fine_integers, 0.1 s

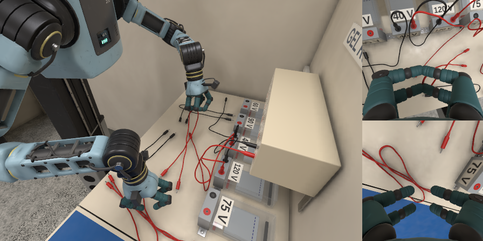R 279 -342 87, 14 0 -99, 99 6 14, 25, tips 19 -20 109, 19 20 109, -19 20 109, -19 -20 109. L 418 -18 167, 20 -23 -95, -55 -83 9, 0, tips 19 4 107, 19 -5 108, -19 -5 107, -19 5 107. Base. Camera 386 -580 580, -6 78 -63, 100 7 -2
27879,-34229,8715,20761,22115,1538,2461,1859,-2039,10932,1857,2042,10875,-1857,2009,10901,-1857,-1980,10930,41771,-1753,16661,28290,-8390,3827,0,1858,362,10730,1857,-508,10843,-1857,-521,10701,-1857,522,10727,0,0,0

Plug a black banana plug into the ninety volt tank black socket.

27874,-34239,8711,20759,22113,1522,2510,1859,-2111,10954,1857,2046,10865,-1857,2016,10892,-1857,-2019,10938,44580,2933,7593,29012,-8415,3421,0,1858,-1177,9180,1857,1690,8242,-1857,1482,8326,-1857,-1499,8328,13,9,-1
